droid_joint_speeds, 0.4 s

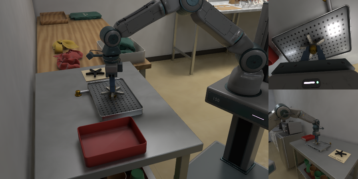R joints 51 48 31 73 -24 66 -159, 578 -343 67, 0 0 -100, -63 -78 0, 26. Torso joints 480. Camera 1133 404 561, -59 -65 -48, -74 67 0

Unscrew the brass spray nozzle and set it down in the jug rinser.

[-0.26, -0.07, -0.46, -0.02, 0.37, -0.04, 1.83, 0.67, 0.000]
